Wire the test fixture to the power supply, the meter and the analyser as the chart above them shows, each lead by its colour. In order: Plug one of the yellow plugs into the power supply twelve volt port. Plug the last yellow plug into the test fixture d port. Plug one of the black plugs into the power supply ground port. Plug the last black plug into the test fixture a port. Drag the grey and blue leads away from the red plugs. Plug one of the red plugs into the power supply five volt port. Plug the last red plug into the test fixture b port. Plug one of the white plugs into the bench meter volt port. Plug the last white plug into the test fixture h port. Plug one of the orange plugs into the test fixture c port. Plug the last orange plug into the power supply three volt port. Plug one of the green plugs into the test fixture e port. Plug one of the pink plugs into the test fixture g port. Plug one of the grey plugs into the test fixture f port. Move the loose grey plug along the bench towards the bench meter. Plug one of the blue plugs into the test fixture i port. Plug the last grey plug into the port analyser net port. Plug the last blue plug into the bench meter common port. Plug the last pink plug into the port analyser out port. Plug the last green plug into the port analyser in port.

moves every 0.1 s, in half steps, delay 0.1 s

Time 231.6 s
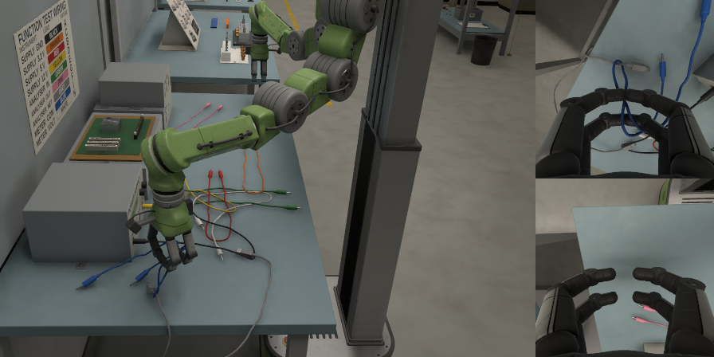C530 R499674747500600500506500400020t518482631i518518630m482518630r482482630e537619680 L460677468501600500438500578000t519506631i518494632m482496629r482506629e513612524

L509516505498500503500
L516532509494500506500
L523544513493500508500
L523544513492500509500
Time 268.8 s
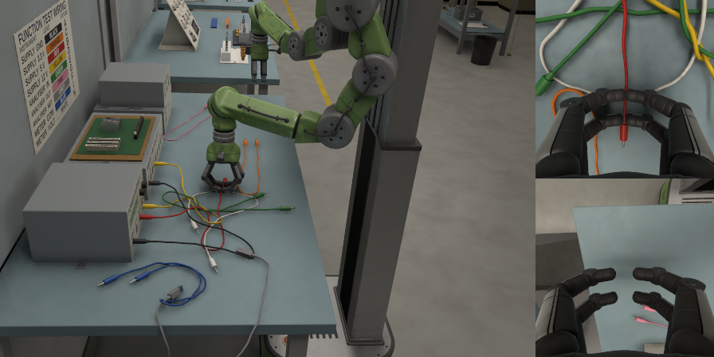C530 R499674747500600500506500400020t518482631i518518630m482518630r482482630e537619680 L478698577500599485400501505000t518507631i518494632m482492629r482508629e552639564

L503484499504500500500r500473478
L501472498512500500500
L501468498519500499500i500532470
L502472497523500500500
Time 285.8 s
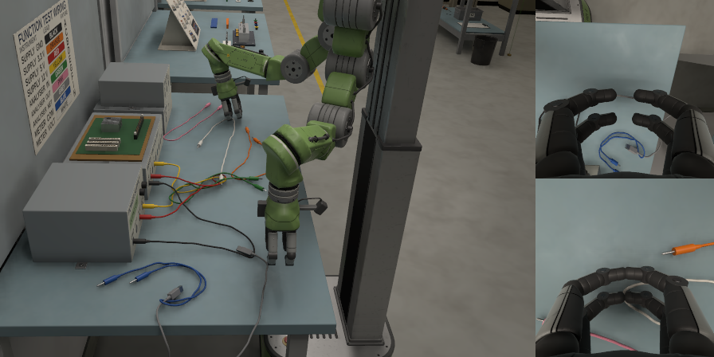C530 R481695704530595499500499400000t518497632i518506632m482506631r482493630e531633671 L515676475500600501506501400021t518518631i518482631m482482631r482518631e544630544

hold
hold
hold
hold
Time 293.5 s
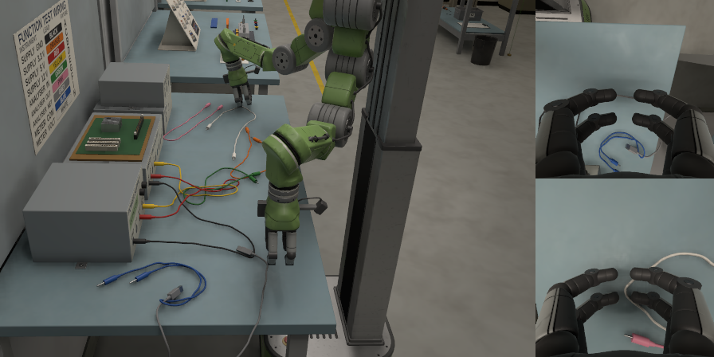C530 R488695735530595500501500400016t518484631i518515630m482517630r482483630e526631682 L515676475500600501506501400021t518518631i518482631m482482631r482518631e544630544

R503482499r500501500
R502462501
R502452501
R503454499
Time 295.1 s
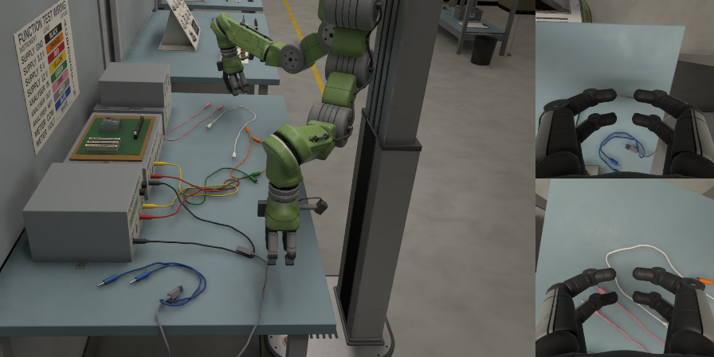C530 R477678717516598510554500416020t518482630i518518630m482518630r482482630e533628671 L515676475500600501506501400021t518518631i518482631m482482631r482518631e544630544

R436514406485412514500
R440536408482418511500
R445552415482426508500
R461558443487450506500
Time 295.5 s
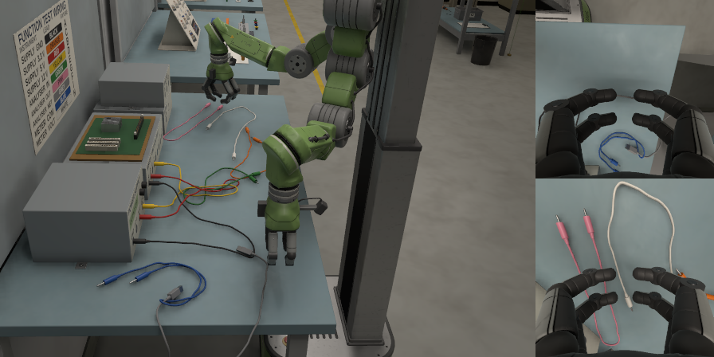C530 R466681700504600506589499455020t518482630i518518630m482518630r482482630e534629668 L515676475500600501506501400021t518518631i518482631m482482631r482518631e544630544

R481552473493474505500
R495534493
hold
hold
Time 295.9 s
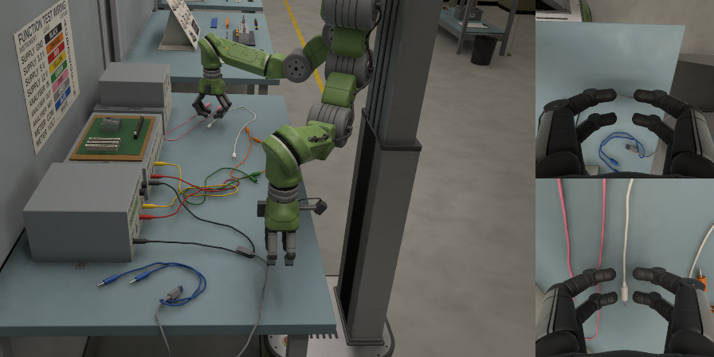C530 R460691691501600501598499478020t518482630i518518630m482518630r482482630e533632667 L515676475500600501506501400021t518518631i518482631m482482631r482518631e544630544

hold
hold
hold
R502516501500498500500
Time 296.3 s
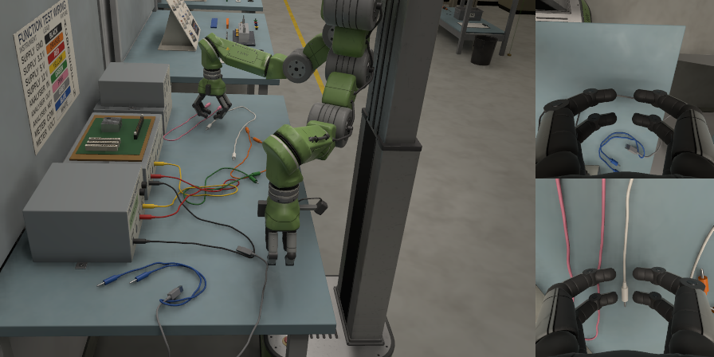C530 R460691692500600500598500478020t518482630i518518630m482518630r482482630e533632667 L515676475500600501506501400021t518518631i518482631m482482631r482518631e544630544

R502534501
R502542501500498500500
R499536502499498502500
R501522503
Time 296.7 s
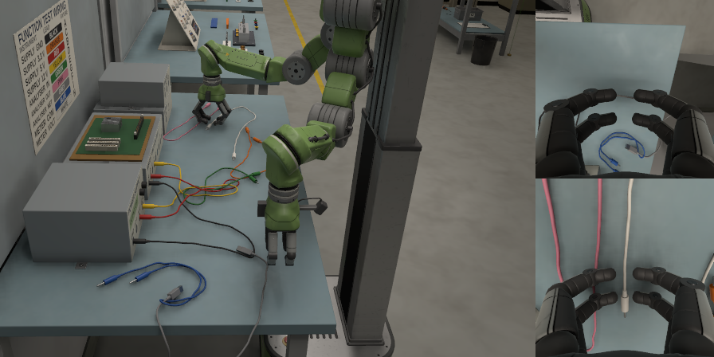C530 R460699692500600500598500479020t518482630i518518630m482518630r482482630e533634667 L515676475500600501506501400021t518518631i518482631m482482631r482518631e544630544

hold
Rt500499501r500499501
Ri500501501
Rt500502501i500498501m500498501r500502501
Rt500504501i500496501m500496501r500504501
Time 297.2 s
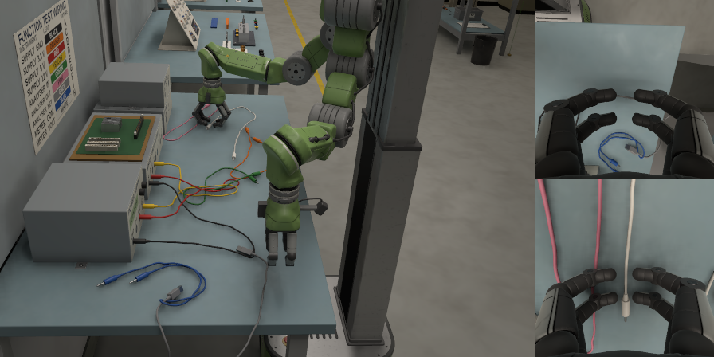C530 R459699692499600500598501480019t518483630i518517630m482518630r482483630e533634668 L515676475500600501506501400021t518518631i518482631m482482631r482518631e544630544

Rt500504501
Rt500504500i500496500m500496500r500505500
R504508500t500503500i500496500m500496500r500505500
Rt500503500i500496500m500496500
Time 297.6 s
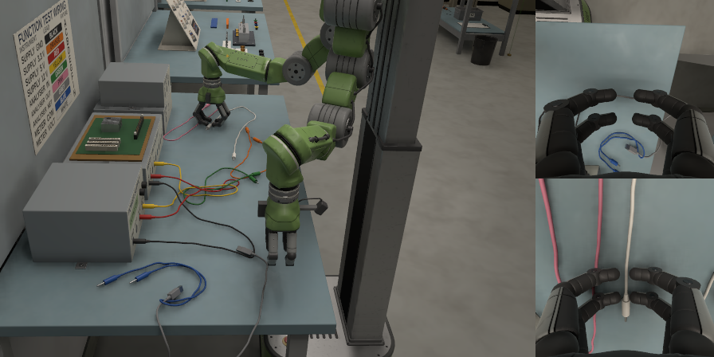C530 R459699692499600500598501480009t518488630i518513630m482513630r482488630e533634668 L515676475500600501506501400021t518518631i518482631m482482631r482518631e544630544

Rt500503501i500496501m500496501r500504501
Rt500503501i500496501m500496501r500504501
Rt500503501i500496501m500501501r500499501
Rt500504500i500496500
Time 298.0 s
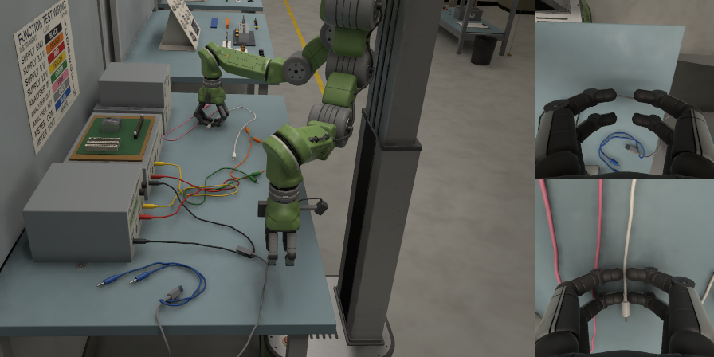C530 R459699692499600500598501480001t518492630i518508630m482510630r482490631e533634668 L515676475500600501506501400021t518518631i518482631m482482631r482518631e544630544

Rt500504500i500495500
Rt500504500
Rt500503498i500495497m500495497r500505497
Rt500511492i500482488m500482489r500518489
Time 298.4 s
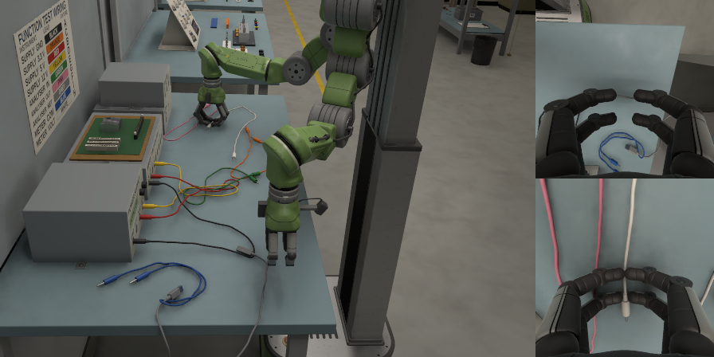C530 R459699692499600501598501480000t518493631i518508631m482511630r482490630e533634667 L515676475500600501506501400021t518518631i518482631m482482631r482518631e544630544

Rt500518485i500473477m500473479r500527478
Rt500520484i500471474m500472477r500528476
Ri500471475
R504502500m500473479r500527478
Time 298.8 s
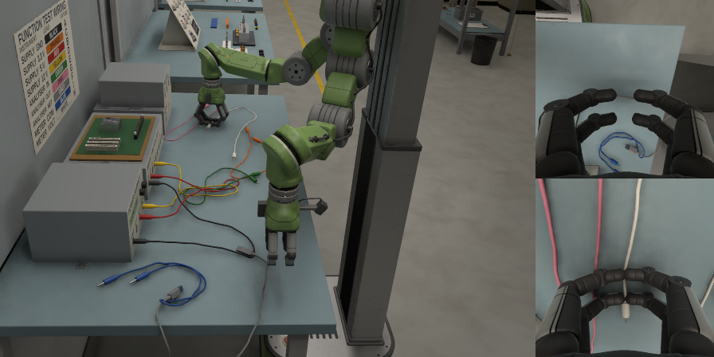C530 R459699692499600500598501480000t518494629i518506629m482508628r482492628e533634667 L515676475500600501506501400021t518518631i518482631m482482631r482518631e544630544

R504500500
R502498501
R502496501r500528478
Rt500516487i500475480m500476483r500524482
R502494501t500513491i500479485m500481488r500520487
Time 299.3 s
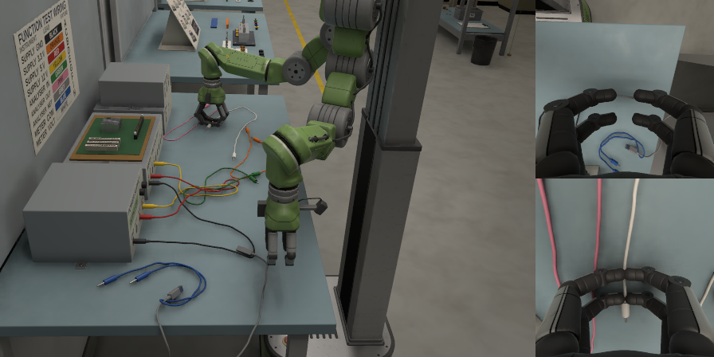C530 R460699692500600500598500480000t518495629i518506629m482508628r482492629e533634667 L515676475500600501506501400021t518518631i518482631m482482631r482518631e544630544

R502484501t500510494i500484490m500486492r500515492
R502474501t500510494i500484490r500514492
R502466501t500510493
R502468501i500483488
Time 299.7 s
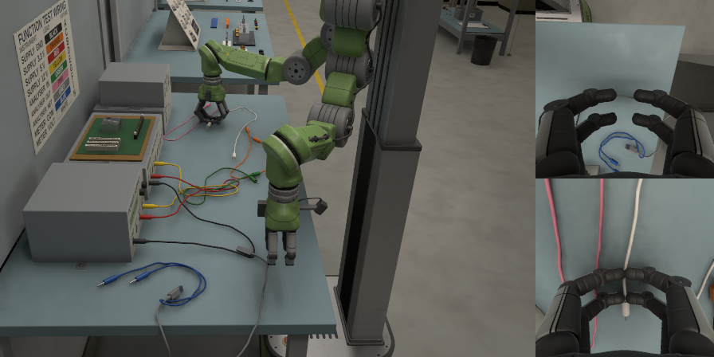C530 R460695692500600500598500480000t518494631i518507631m482508630r482492630e533633667 L515676475500600501506501400021t518518631i518482631m482482631r482518631e544630544

R502478501r500515490
hold
hold
hold
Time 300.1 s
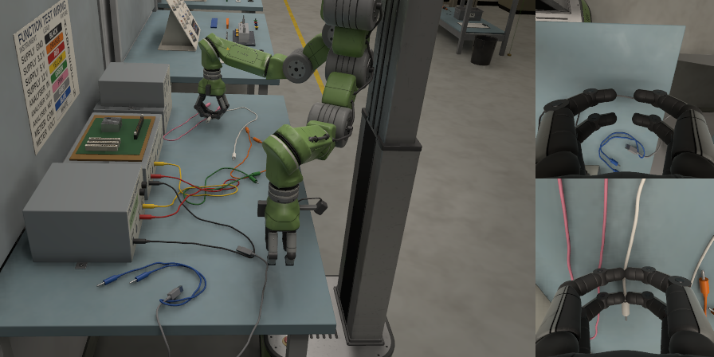C530 R460691692500600500598500480000t518494631i518507631m482508630r482492630e533632667 L515676475500600501506501400021t518518631i518482631m482482631r482518631e544630544

hold
R501484503500506500500
R499470506500516500500
R495474513500538500500
R489486519500558500500
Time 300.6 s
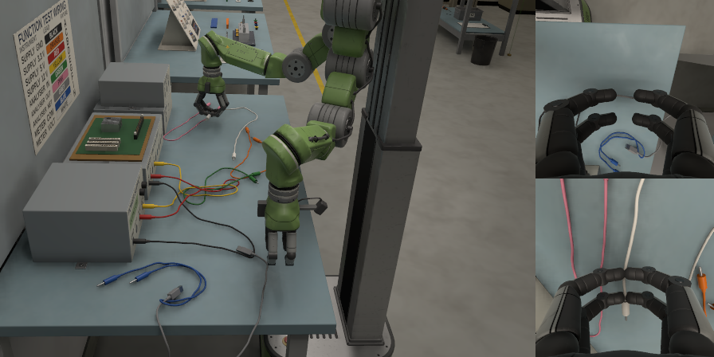C530 R459689692500600500597500475000t518494631i518507631m482508630r482492630e532632668 L515676475500600501506501400021t518518631i518482631m482482631r482518631e544630544

R485494522500570500500t500512492i500481487m500484490r500517490
R484498523500572500500t500514490i500479484m500481487r500520487
R484498521500574500500t500516488i500476481m500478484r500522484
R485496519500574500500t500518486i500473478m500476482r500525481
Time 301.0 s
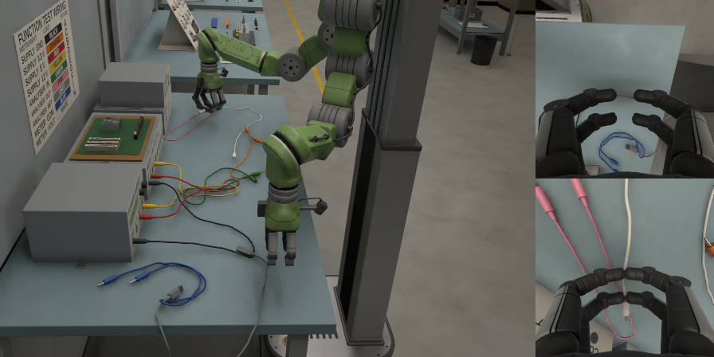C530 R456687697500600500571500429000t518494631i518507631m482508630r482492630e527632670 L515676475500600501506501400021t518518631i518482631m482482631r482518631e544630544

R483496518500574500500t500519484i500471475m500473479r500527478
R478498518500572500500t500521482i500469472m500471476r500529475
R466502515500566500500
R456508512502556501500
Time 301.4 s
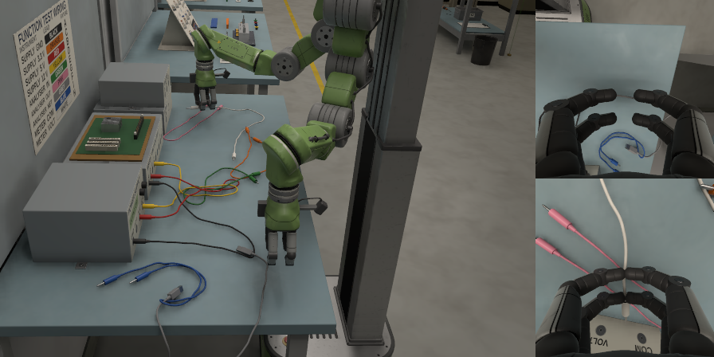C530 R451686700500600500526500403000t518494631i518507631m482508629r482493630e521633673 L515676475500600501506501400021t518518631i518482631m482482631r482518631e544630544

R453514505501534503500
R461516500
R478508499499502502500
hold
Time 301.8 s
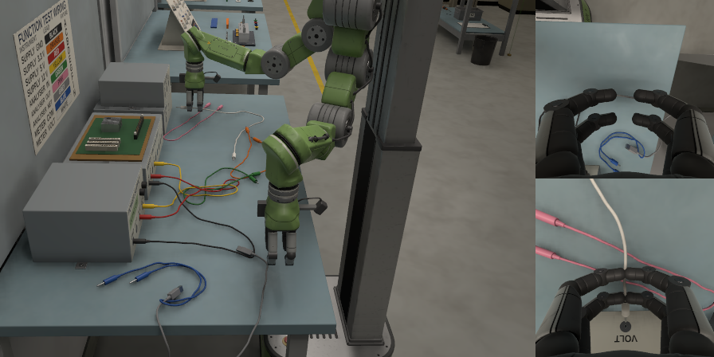C530 R442690701500600500505500400000t518495631i518507631m482508629r482493630e514632675 L515676475500600501506501400021t518518631i518482631m482482631r482518631e544630544

Rt500520483i500470474m500473478r500528477
Rt500516487i500474480m500477483r500523483
R502500501t500513490i500479485m500482488r500519488
Rt500511492i500482488m500485491r500515491
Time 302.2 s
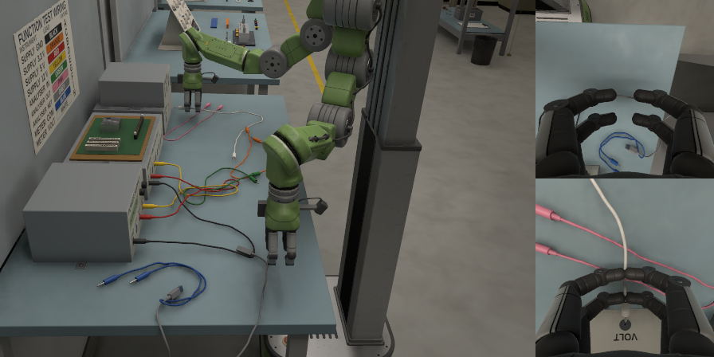C530 R442689701500600500505500400000t518494631i518507631m482508630r482493630e515632675 L515676475500600501506501400021t518518631i518482631m482482631r482518631e544630544

R495502501501500498500
R485504503501500494500t500509493i500484490m500487492r500513492
R477506503t500507495i500488493m500491495r500509495
R477506500499500497500t500504497i500492496m500495497r500506497
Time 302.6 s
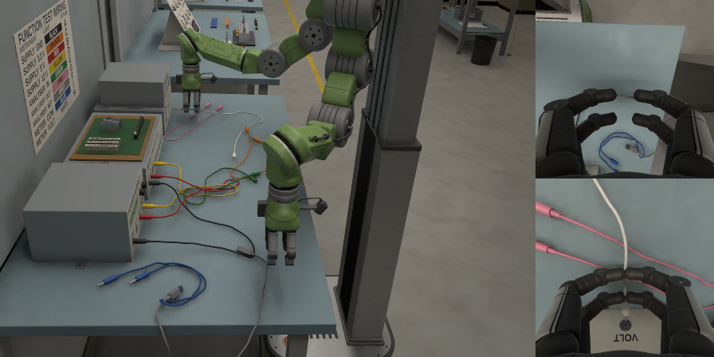C530 R440690701502600500505500400000t518494631i518507632m482508630r482492631e510630676 L515676475500600501506501400021t518518631i518482631m482482631r482518631e544630544

R482504499t500505497i500492495m500494497
R487498499t500506496i500491494m500493496r500508496
R488492500t500505497i500492495m500494497r500506497
hold
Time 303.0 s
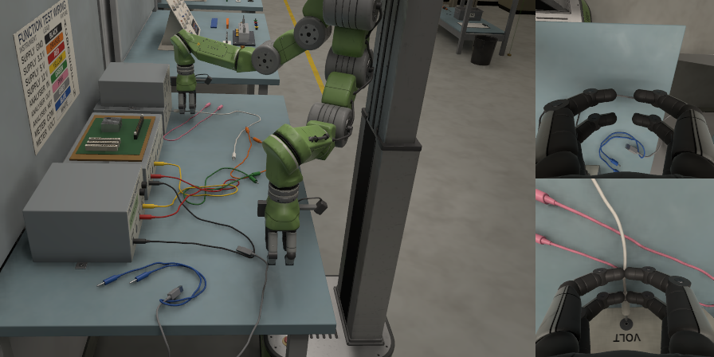C530 R437692701504600500505500400000t518493631i518507632m482509631r482492631e508630676 L515676475500600501506501400021t518518631i518482631m482482631r482518631e544630544

hold
hold
R501496503
R512494502
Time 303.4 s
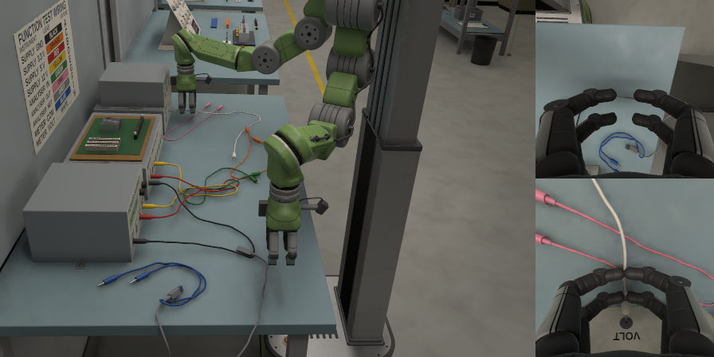C530 R437691701503600500505500400000t518493631i518507632m482509631r482492631e508630676 L515676475500600501506501400021t518518631i518482631m482482631r482518631e544630544

R522490501
R527486502i500491495m500493496r500507496
R521488503t500506496i500490494m500492495r500508495
Rt500507496r500509495
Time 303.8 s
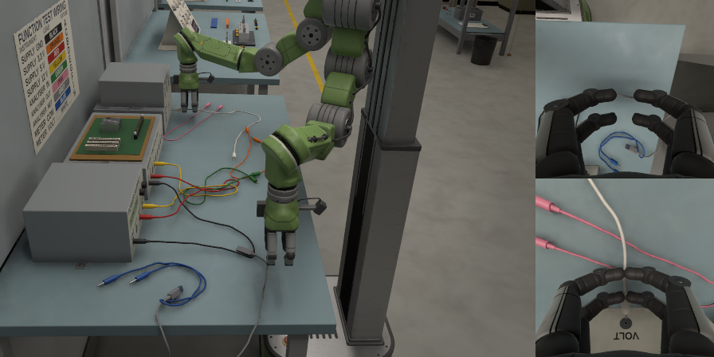C530 R441689701503600500505500400000t518493631i518507632m482509631r482492631e512631675 L515676475500600501506501400021t518518631i518482631m482482631r482518631e544630544

Rt500507495i500489492m500491494r500509494
Rt500508495i500488492m500490494r500510494
Ri500487492m500489494r500511494
Rt500509494i500486491m500488493r500512493
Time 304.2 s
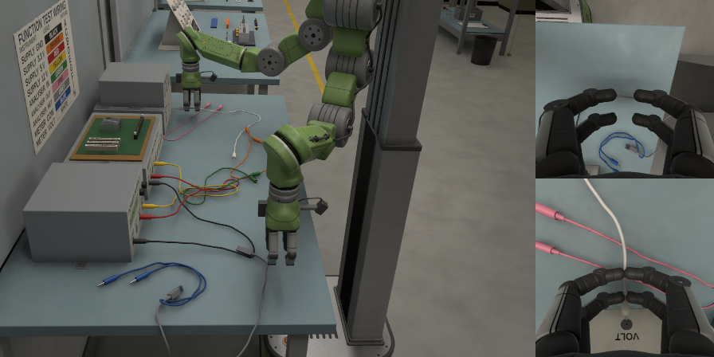C530 R442689702503600500505500400000t518494631i518507632m482509631r482492631e512631675 L515676475500600501506501400021t518518631i518482631m482482631r482518631e544630544

Rr500512492
Ri500485490m500487492r500513492
Rt500510493i500484489m500486491r500514491
Rr500515491
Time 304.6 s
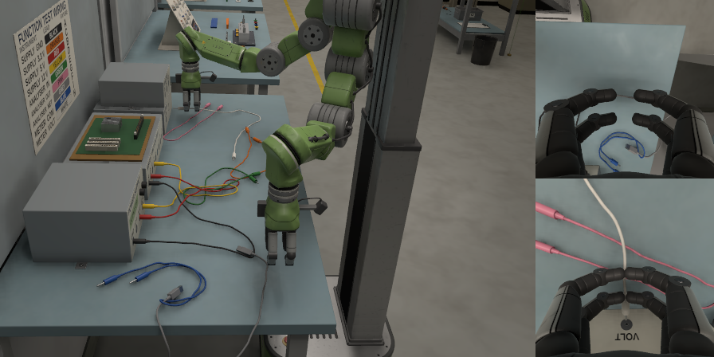C530 R441689701503600500505500400000t518494631i518507632m482509631r482492631e512631675 L515676475500600501506501400021t518518631i518482631m482482631r482518631e544630544

Rt500511492i500483488m500485490r500515490
Ri500482488m500484490r500516490
hold
hold
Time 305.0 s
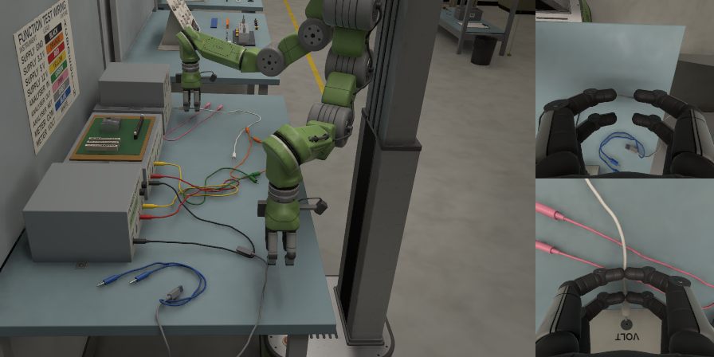C530 R441689702503600500505500400000t518494631i518507632m482508631r482492631e512631675 L515676475500600501506501400021t518518631i518482631m482482631r482518631e544630544

R496500500
R485502498501502503500
R479506497
R479508497
R482504499
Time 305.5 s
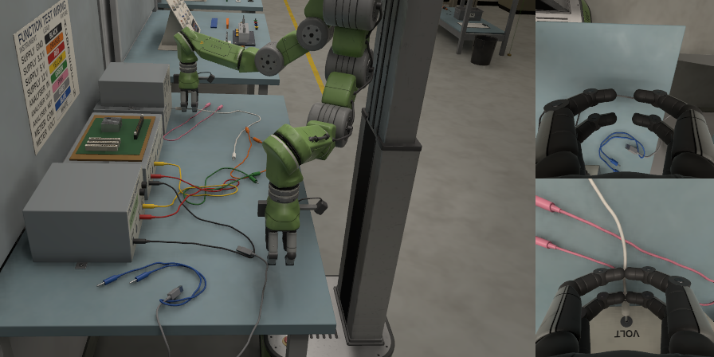C530 R438690701502600500504500400000t518494631i518507632m482508631r482492631e509630676 L515676475500600501506501400021t518518631i518482631m482482631r482518631e544630544

R487500499
R493498500
Rt500514490i500479485m500481487r500519487
Rt500516488i500476481m500479484r500522484
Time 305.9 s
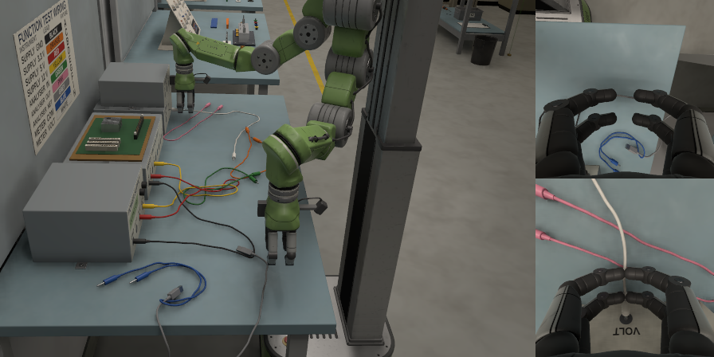C530 R436691701502600500504500400000t518494631i518507632m482508631r482492631e508629676 L515676475500600501506501400021t518518631i518482631m482482631r482518631e544630544

Rt500517486i500474478m500476481r500524481
Rt500518486
R494498499t500518485i500473477m500475480r500525480
R487496499498500499500i500472477m500474480
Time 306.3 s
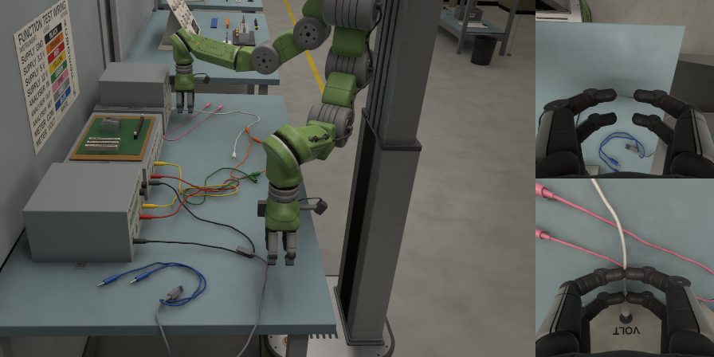C530 R436691701502600500504500400000t518494631i518507632m482508630r482492630e507629676 L515676475500600501506501400021t518518631i518482631m482482631r482518631e544630544

R479494500499500497500t500519485i500472476m500474479r500526479
R477492500t500516487i500475480m500477483r500523483
R478492499501500498500t500514489i500478483m500480486r500520486
R484496500t500512491i500481487m500483489r500517489
